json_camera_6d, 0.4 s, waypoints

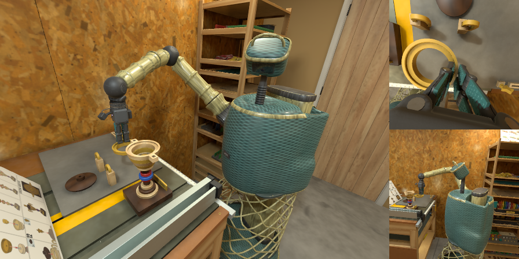R -330 40 804, -4 91 41, -56 -36 75, 11. Base. Camera 1401, 4 -91 -41
{"arm": {"position": [-0.330, 0.040, 0.804], "rotation": [-0.826, 0.197, -0.527, -0.562, -0.356, 0.747], "gripper": 0.011}, "base": [0.000, 0.000, 0.000]}

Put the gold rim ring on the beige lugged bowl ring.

{"arm": {"position": [-0.296, -0.053, 0.711], "rotation": [-0.720, 0.264, -0.642, -0.694, -0.287, 0.660], "gripper": 0.000}, "base": [0.000, 0.000, 0.000]}
